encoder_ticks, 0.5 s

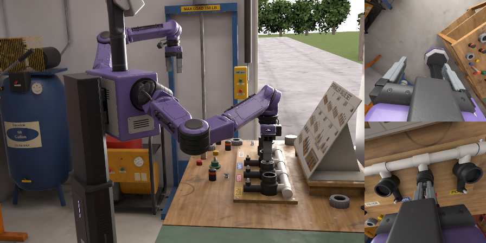R joints 147 110 42 114 -56 -130 99, 371 -496 90, 0 0 -100, -66 -75 0, 10. L joints 152 47 42 90 -13 -118 66, 493 317 328, 0 0 -100, 0 -100 0, 94. Torso joints 750. Base. Camera -601 -1491 553, 52 82 -23, 84 -54 -4
3724,3303,2522,3345,1414,568,3172,10,3782,2587,2526,3068,1896,710,2803,94,750,0,0,2048

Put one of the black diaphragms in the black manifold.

3726,3312,2506,3345,1388,588,3156,0,3782,2586,2527,3067,1896,710,2803,94,750,0,0,2048
